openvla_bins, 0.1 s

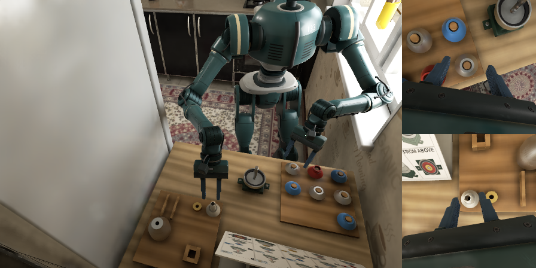R 34 208 786, 1 97 26, -100 -1 9, 38. L 366 96 887, -27 86 43, -71 -48 52, 70. Base. Camera 820, -6 -68 -73

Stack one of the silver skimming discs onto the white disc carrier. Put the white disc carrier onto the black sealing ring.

129 131 129 128 128 128 87 128 130 129 128 128 128 162 128 128 128
